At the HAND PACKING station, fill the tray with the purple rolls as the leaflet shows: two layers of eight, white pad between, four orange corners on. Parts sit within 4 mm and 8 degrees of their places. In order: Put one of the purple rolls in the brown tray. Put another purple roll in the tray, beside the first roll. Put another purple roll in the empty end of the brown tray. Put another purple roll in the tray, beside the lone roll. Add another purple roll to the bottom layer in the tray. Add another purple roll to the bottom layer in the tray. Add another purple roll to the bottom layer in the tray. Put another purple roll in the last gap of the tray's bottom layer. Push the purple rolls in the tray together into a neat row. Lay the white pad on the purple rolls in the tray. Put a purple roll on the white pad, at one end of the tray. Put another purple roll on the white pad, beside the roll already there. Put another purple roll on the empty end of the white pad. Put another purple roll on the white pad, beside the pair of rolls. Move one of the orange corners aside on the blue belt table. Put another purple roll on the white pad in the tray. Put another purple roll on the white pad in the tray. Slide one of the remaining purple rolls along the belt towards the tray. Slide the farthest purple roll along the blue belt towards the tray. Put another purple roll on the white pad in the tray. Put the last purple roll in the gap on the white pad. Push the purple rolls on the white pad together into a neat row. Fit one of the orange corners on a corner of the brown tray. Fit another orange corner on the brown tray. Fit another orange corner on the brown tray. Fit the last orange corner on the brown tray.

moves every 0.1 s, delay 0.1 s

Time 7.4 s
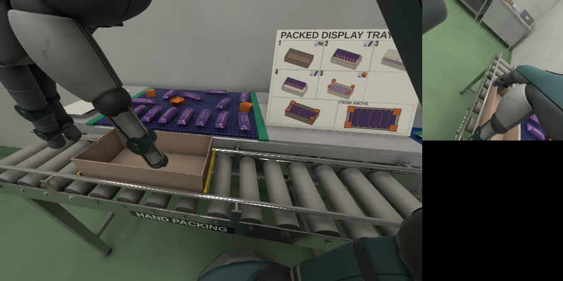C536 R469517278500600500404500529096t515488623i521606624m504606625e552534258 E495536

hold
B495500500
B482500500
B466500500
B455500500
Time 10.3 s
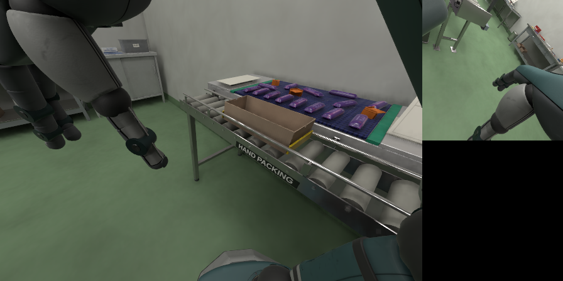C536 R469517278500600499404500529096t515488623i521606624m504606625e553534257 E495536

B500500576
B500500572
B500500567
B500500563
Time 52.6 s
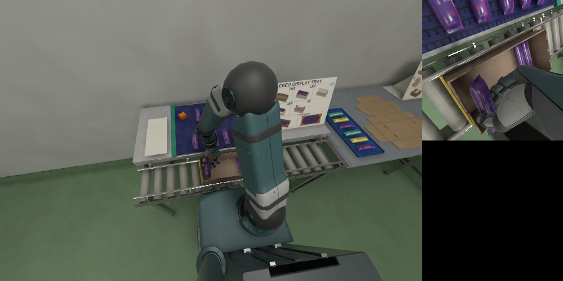C556 R491672331460576449581556519029t516523624i521567626m504567625e513539309 E493556

R499530500
R500532500t500513497i500490497
R500531500t500515497i500489497m500496499
R500524499t501516496
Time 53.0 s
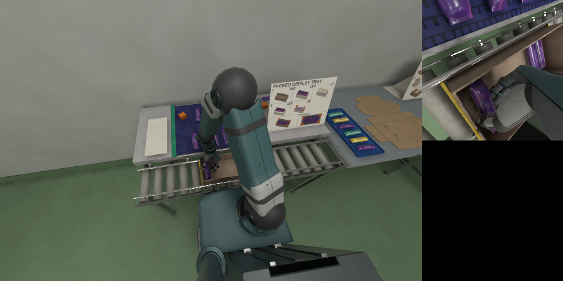C556 R491685331460576449581556518029t515523624i521567625m504567625e508546317 E493556

R500516499i499489497
R500508499t502513497i499491497m501497499
Rt501510498i499492498
R499500500
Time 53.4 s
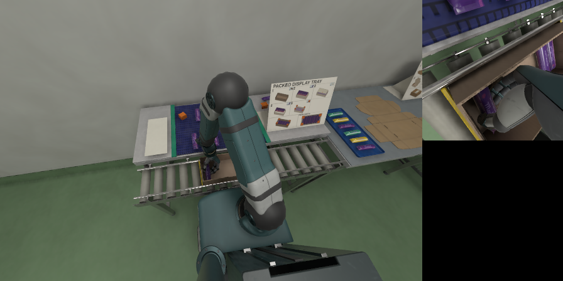C556 R491692331460576449581556518029t515523624i521567625m504567625e505551322 E493556

hold
Rt501508498i500494498m500498499
R501499500t500503500i500498500m500499500
R502498500t500499500i500501500m500501500
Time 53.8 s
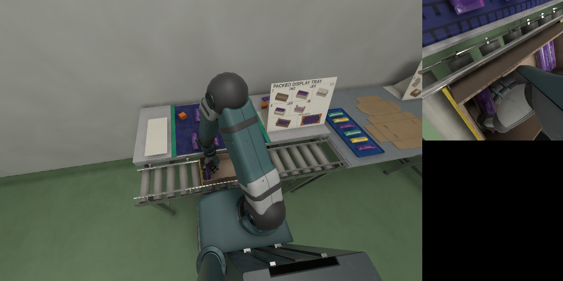C556 R491692331460576449581556518029t515523624i521567625m505567625e505551322 E493556

R502497500500501500500t500497500i500503500m500503500
R503496501t500495500i500505500m500505500
R504487501500501500500t500490500i500512500m500511500
R504476500500501500500t500494500i500510500
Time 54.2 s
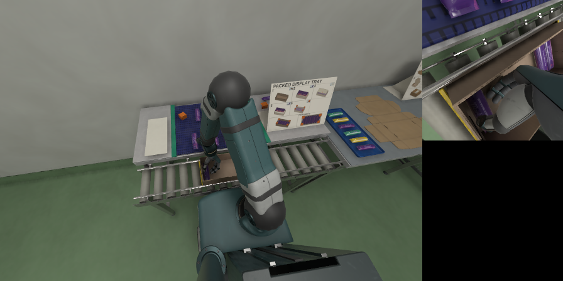C556 R492690331459576449581556517037t515519624i521571626m504571625e506550322 E493556

R505466500500502500500i500506500
R505460501
R505458503501500501500
R504460506503496504500
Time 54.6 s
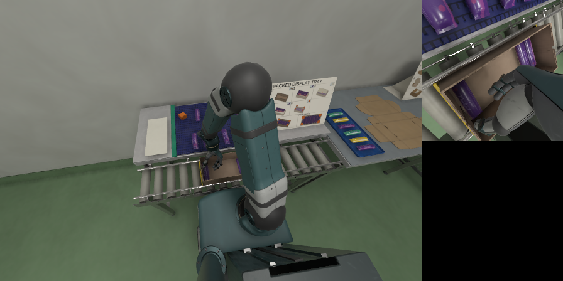C556 R494674331457576451581556516050t515514624i521580626m504579625e513541312 E493556

R497473514510484511500
R490488523518472516500
R487497528523466515500
R486499528525464513500
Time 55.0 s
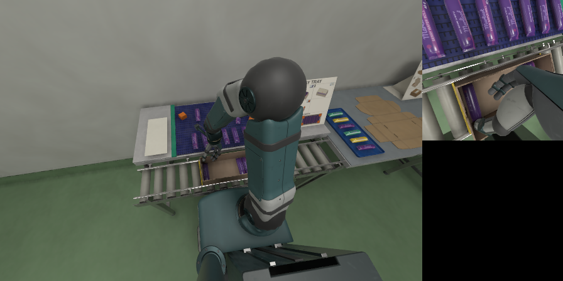C556 R492665339458578454561562549050t515514624i521580626m504579625e520533301 E493556

R486499527527464509500
R485498526529465506500
R485498526531466503500
R485499525532466500500
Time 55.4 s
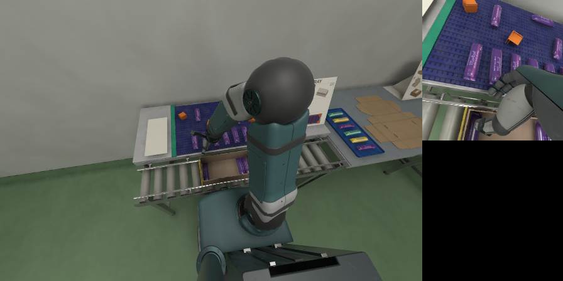C556 R486664351471590469515537592050t515514624i521579626m504579625e521532298 E493556

R485500523533468497500
R485500523534470495500
R485501523536472493500
R485502522537474491500
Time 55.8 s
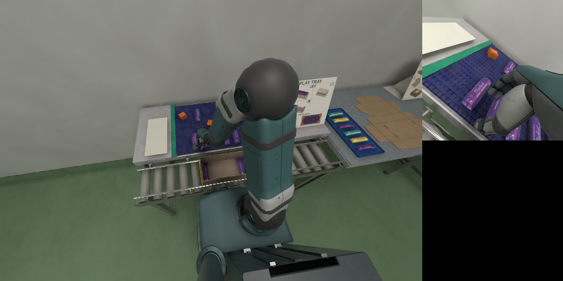C556 R480664363484599506469489594050t515514624i521579626m504579625e518534302 E493556

R486503521537478489500
R487504519535482489500
R491509512524489492500
R495514506512495496500
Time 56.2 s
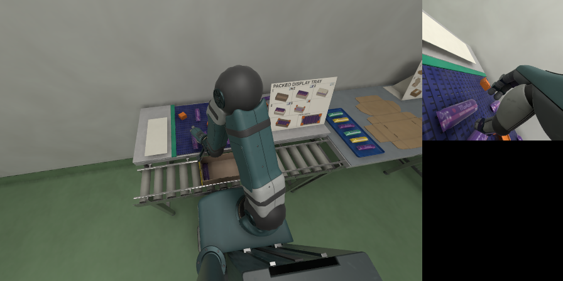C556 R475665374491586551438455565050t515514624i521579626m504579625e510543315 E493556

R498510502506498499500
hold
hold
hold
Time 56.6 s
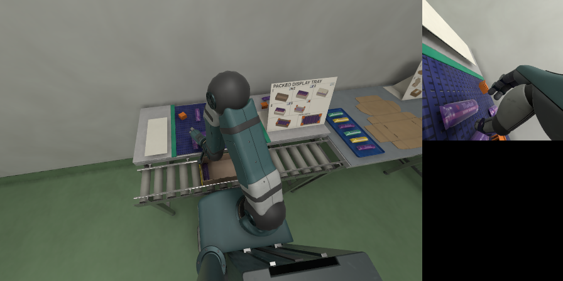C556 R474668375491582557436452559050t515514624i521579626m504579625e506550321 E493556

R500511501
R498521501
R492521499499498500500
R486515496498497499500
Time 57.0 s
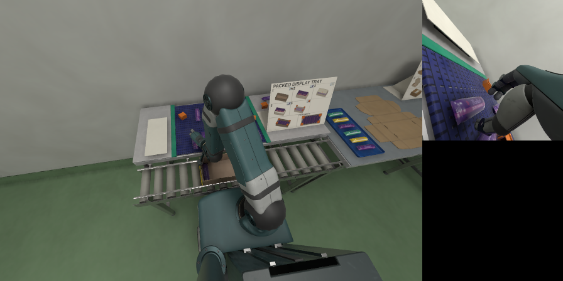C556 R474674375491582557436452559050t515514624i521579626m504579625e504554324 E493556

R479509495493495496500
R474504497488495493500
R471502500485495490500
R471503503484495489500
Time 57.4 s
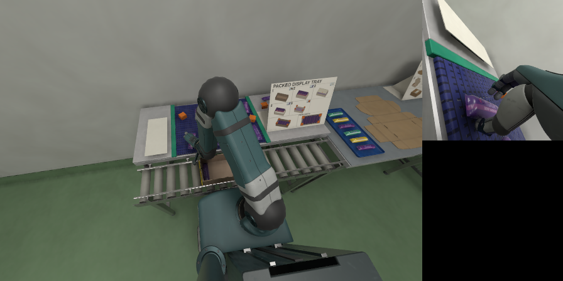C556 R464678374494589545428465560050t515514624i521579626m504579625e500554322 E493556

R473503505485496489500
R478502506486497490500
R492501507489500492500
R505501508492502495500
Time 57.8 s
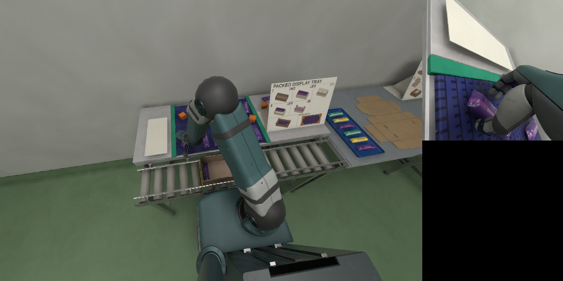C556 R455679376507597525421490561050t515514624i521579626m504579625e499551318 E493556

R510501508494503496500
R510501507495503497500
R506500504
R502500502499500499500
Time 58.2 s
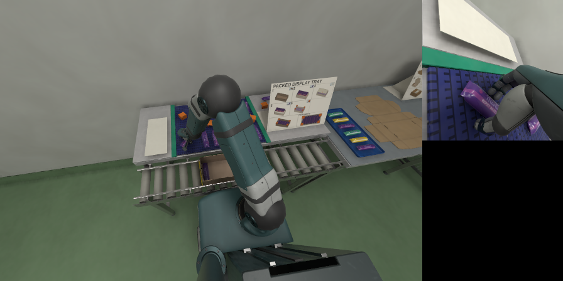C556 R459680378513598516424500565050t515514624i521579626m504579625e500551319 E493556

R501500501
hold
hold
hold
R500500500503496499500t500507500i500495500m500495500
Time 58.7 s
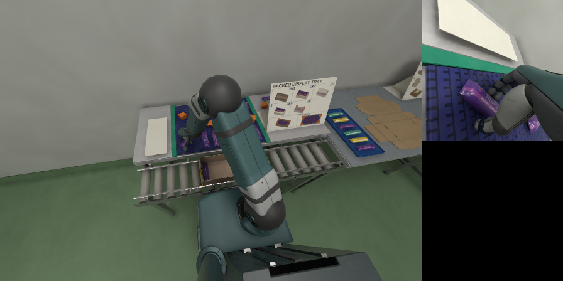C556 R459680379514598516424500564050t515514624i521579626m504579625e501551319 E493556

R500500500505493497500
Ri500494500m500495500
Rt500505500i500494500m500495500
Rt500504500i500494500m500495500
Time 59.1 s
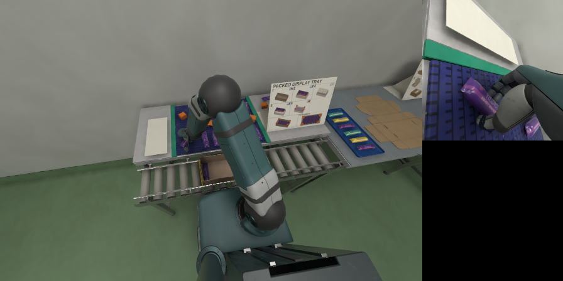C556 R459680379515597521420500560038t515520624i521574626m505574625e500551319 E493556

Rt500504500i500494500m500495500
Rt500504500i500494500m500495500
Rt500501500i500498500m499500500
Rt500507498i500495498m500499499
Rt501514497i499492498m500497499
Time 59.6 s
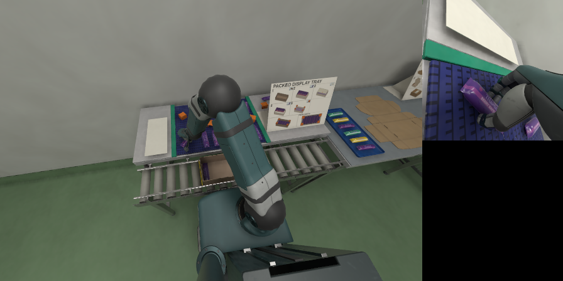C556 R459680379515597521420500560031t515522625i521568626m504569626e500551319 E493556

Rt501517496i499490497m500495498
R500498500
R500487500i500488497m500494498
R501475499
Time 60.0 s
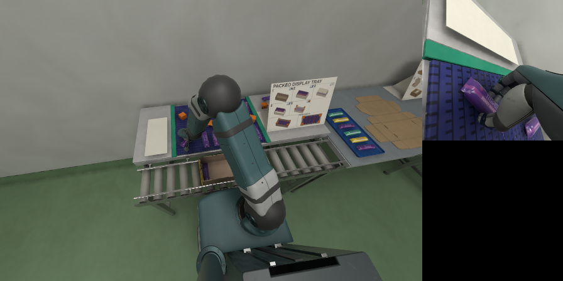C556 R459680379515597521420500560029t515524624i521568626m504569625e501551319 E493556

R504465496496505501500t501516496
R509462492490511503500
R518472485482522505500
R526487478476532506500
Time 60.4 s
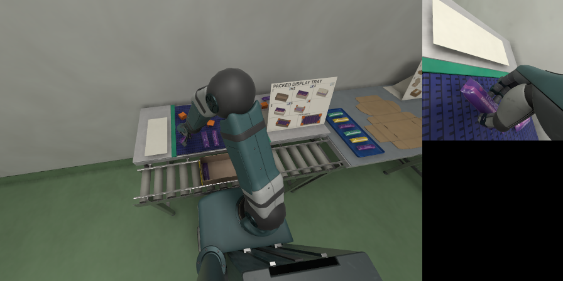C556 R461666377514598513425502566029t515524624i521567626m504569625e507542311 E493556

R529495475474538506500
R530497474475540505500
R531497473477541503500
R531497473478541501500
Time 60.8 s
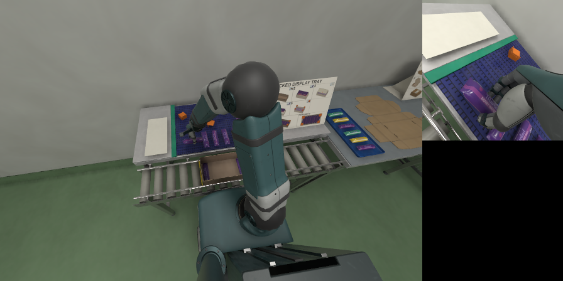C556 R472662364500596473467526591029t515524624i521567626m504569625e513537305 E493556

R531497472479542499500
R531498472480543497500
R531498471481543495500
R530497470482542493500
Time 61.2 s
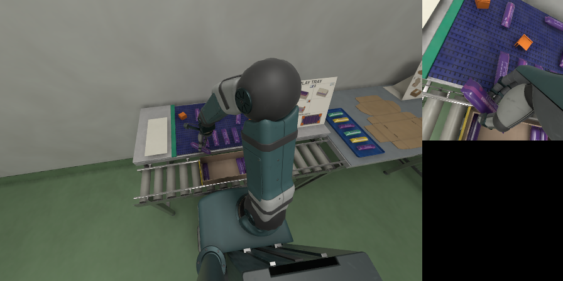C556 R484661351475584452524553581029t515524624i521567626m504569625e519534301 E493556

R530496469483542490500
R528498470484541489500
R523508473487535489500
R516518479491526490500
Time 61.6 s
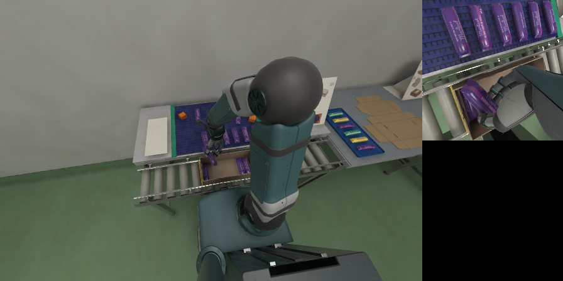C556 R496659338455577455570562535029t515524624i521567626m504569625e523531297 E493556

R508523488494514494500
R502523496
R499514499
R498504499500500500500
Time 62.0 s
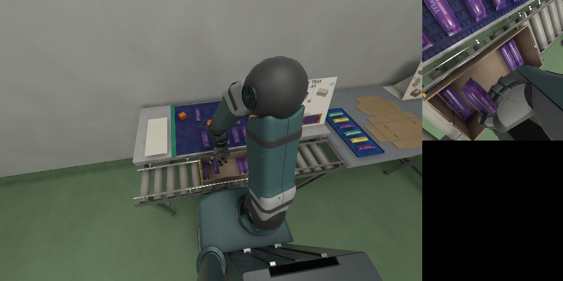C556 R501668333451577460582557511029t515524624i521567626m504569625e521535304 E493556

hold
hold
R499509499499502499500
R499519499497503498500
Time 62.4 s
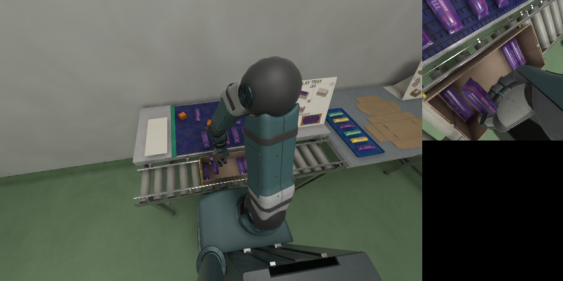C556 R500669332452578460582557511029t515524624i521567626m504569625e520535305 E493556

R499527500498502498500
R500531500
R500532499
R500531500
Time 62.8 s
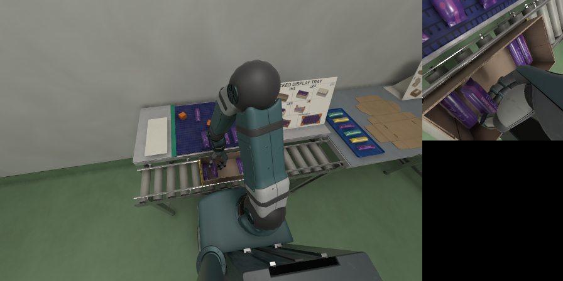C556 R500680332452578459583555507029t515524624i521567626m504569625e516541315 E493556

R499524500
R499517500
R500508499
R500502499t502516496i499489497m500495499
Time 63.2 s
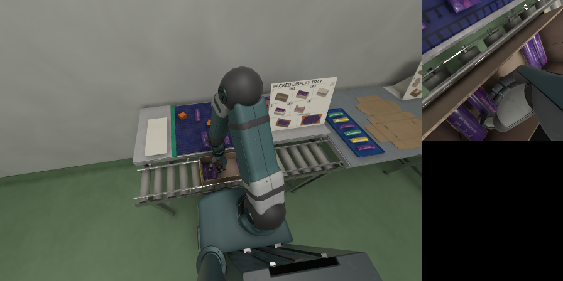C556 R500691332452578459583555507029t515524624i521567626m504569625e512549323 E493556

hold
R500500500
Rt502512497i500491498m500496499
Rt500504499i500497499m500499499
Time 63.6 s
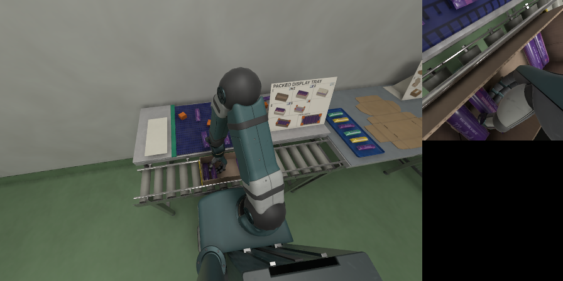C556 R500692332452578459583555507029t515524624i521568625m504569625e512549324 E493556

R500499500t500499500i500501500m500501500
R499498500t500497500i500503500m500504500
R498498499500499500500t500495500i500505500m500505500
R497498499500498500500t500490500i500512500m500510500
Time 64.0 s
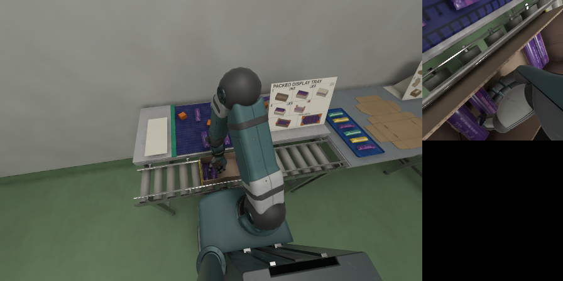C556 R500691332452578459583555507034t515522624i521570626m504571625e512549323 E493556

R495498499500498500500t500493500i500510500m500507500
R495498500500498500500i500506500
R496496500
R499486500
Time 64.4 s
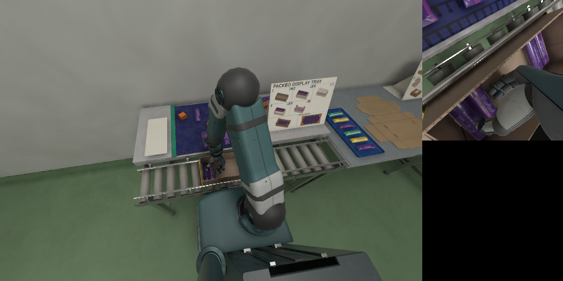C556 R498690332453578458583555509050t515514624i521580626m504579625e511549322 E493556

R502473500
R504462500
R503458502501500501500
R502460508505494505500i500499500
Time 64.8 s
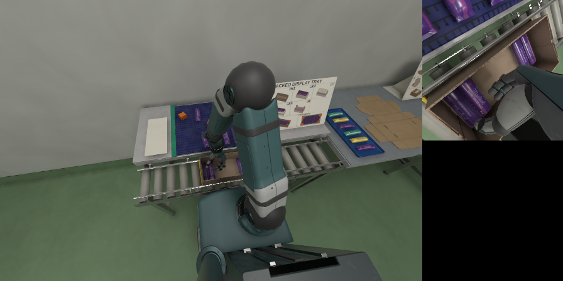C556 R498677332453578458583555510050t515514624i521580626m504579625e515541314 E493556

R501466515510485509500
R499480523517475512500
R496493530523468513500
R494498532527464510500
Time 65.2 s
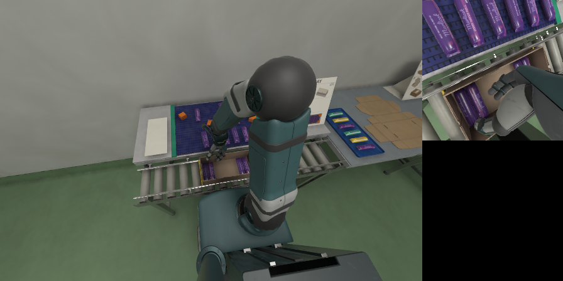C556 R498665340453579461567561543050t515514624i521579626m504579625e522533300 E493556

R494498531530462506500
R494498531532463502500
R493498531533464498500
R493499530535465494500
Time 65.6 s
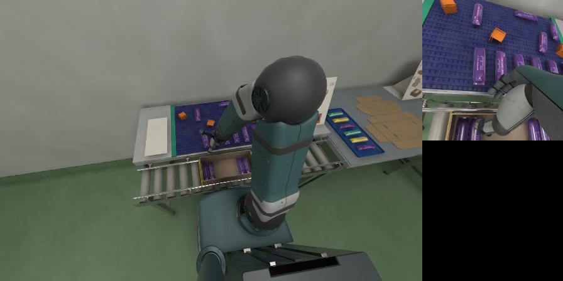C556 R495665354466591476523533591050t515514624i521579626m504579625e524532298 E493556

R493500528536467490500
R493500527537469487500
R493501527538472484500
R493502526538476482500
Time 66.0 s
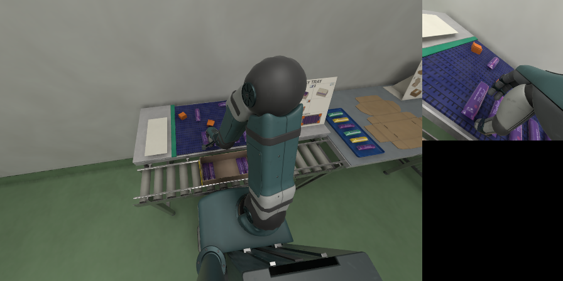C556 R493664368486598516476481595050t515514624i521579626m504579625e522535305 E493556

R493503523536480482500
R495509515526488487500
R497514508515494493500
R499511504506498497500
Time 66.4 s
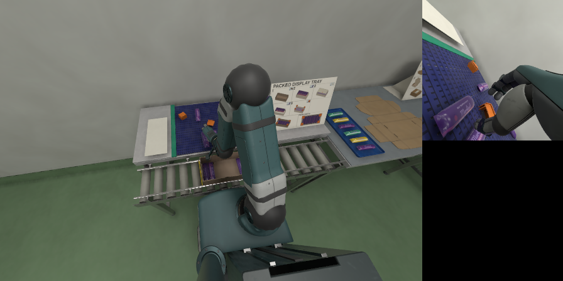C556 R492666378499584555447453570050t515514624i521579626m504579625e515545320 E493556

hold
hold
hold
R499510500500500500500
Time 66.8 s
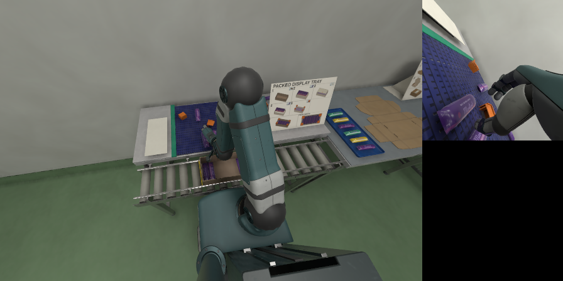C556 R492668379499582557445452568050t515514624i521579626m504579625e513549324 E493556

R498519500
R494520499500498500500
R489515496499497500500
R483508495496496498500
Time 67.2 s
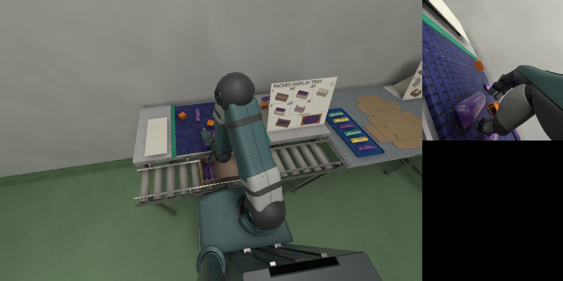C556 R490675378498582557444452568050t515514624i521579626m504579625e511555329 E493556

R477503495493494496500
R475502497489494495500
R473502500487495494500
R473502503486495493500
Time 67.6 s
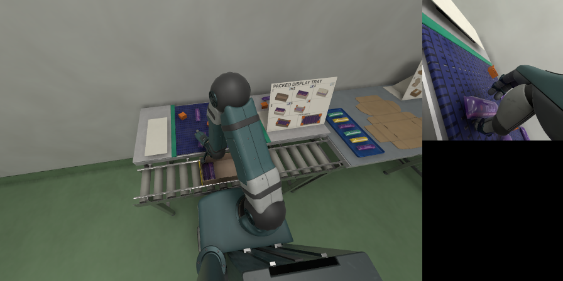C556 R480677377499589546436464568050t515514624i521579626m504579625e507553325 E493556

R474502505486495492500
R476502507487496493500
R481501508488498494500
R493501507490500495500
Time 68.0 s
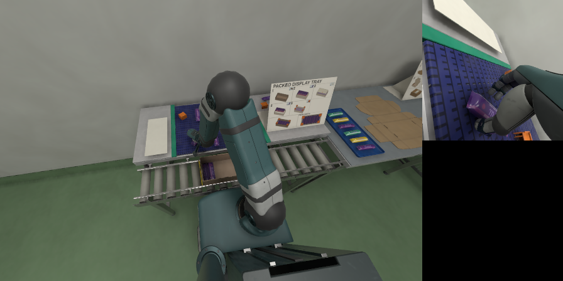C556 R470679379507596528429485569050t515514624i521579626m504579625e505549320 E493556

R506501507493502496500
R511501508494503497500
R511501507494503497500
R507500504
